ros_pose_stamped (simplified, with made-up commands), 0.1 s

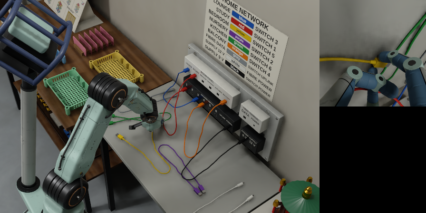R 474 216 11, 31 34 -89, 59 66 46, 30, tips 0 28 102, 17 10 147, -18 10 146. Base. Camera -269 -919 1465, 40 59 -70, 83 -56 1
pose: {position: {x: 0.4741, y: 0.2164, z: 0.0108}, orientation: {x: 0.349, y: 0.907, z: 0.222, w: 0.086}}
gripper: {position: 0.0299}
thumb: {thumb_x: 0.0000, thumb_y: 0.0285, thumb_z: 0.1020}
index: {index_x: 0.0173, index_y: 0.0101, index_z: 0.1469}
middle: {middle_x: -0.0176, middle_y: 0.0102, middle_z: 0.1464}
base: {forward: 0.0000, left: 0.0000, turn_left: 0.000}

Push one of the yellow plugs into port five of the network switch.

pose: {position: {x: 0.4740, y: 0.2164, z: 0.0109}, orientation: {x: 0.348, y: 0.907, z: 0.222, w: 0.086}}
gripper: {position: 0.0063}
index: {index_x: -0.0037, index_y: -0.0019, index_z: 0.1349}
middle: {middle_x: 0.0005, middle_y: -0.0003, middle_z: 0.1382}
base: {forward: 0.0001, left: 0.0000, turn_left: 0.000}
